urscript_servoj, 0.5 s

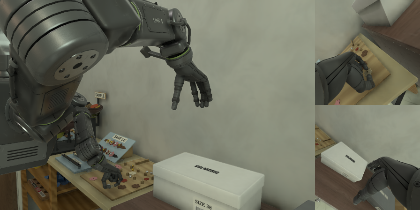R joints 37 121 -12 124 112 -64 26, 372 -373 418, 0 0 -100, 100 0 0, 81, tips 13 -10 103, 18 89 104, 3 90 105, -11 90 102, -24 88 86. L joints 83 20 -124 122 27 -78 118, 399 24 31, 0 0 -100, -100 7 0, 7, tips 15 -25 90, 15 -52 91, 5 -36 57, -8 -34 51, -17 -33 46. Torso joints 759. Base. Camera -104 -767 494, 68 72 -13, 73 -68 2
servoj([0.6395, 2.1156, -0.2050, 2.1636, 1.9465, -1.1163, 0.4498]) # right
rq_move(0) # right
set_thumb([0.013, -0.010, 0.103]) # right
set_index([0.018, 0.089, 0.104]) # right
set_middle([0.003, 0.090, 0.105]) # right
set_ring([-0.011, 0.090, 0.102]) # right
set_little([-0.024, 0.088, 0.086]) # right
servoj([1.4538, 0.3573, -2.1596, 2.1248, 0.4698, -1.3581, 2.0552]) # left
rq_move(233) # left
set_thumb([0.015, -0.025, 0.090]) # left
set_index([0.015, -0.052, 0.091]) # left
set_middle([0.005, -0.036, 0.057]) # left
set_ring([-0.008, -0.034, 0.051]) # left
set_little([-0.017, -0.033, 0.046]) # left
set_torso([0.759])
set_base([0.000, 0.000, 0.0000])

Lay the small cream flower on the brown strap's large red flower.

servoj([0.6380, 2.1157, -0.1995, 2.1590, 1.9503, -1.1206, 0.4472]) # right
servoj([1.6445, 0.7470, -2.2680, 2.2973, 0.4361, -1.1781, 1.9042]) # left
rq_move(243) # left
set_thumb([0.015, -0.027, 0.090]) # left
set_index([0.015, -0.050, 0.091]) # left
set_middle([0.005, -0.037, 0.056]) # left
set_ring([-0.009, -0.035, 0.049]) # left
set_little([-0.018, -0.034, 0.045]) # left
set_torso([0.757])
set_base([0.000, 0.000, 0.0003])
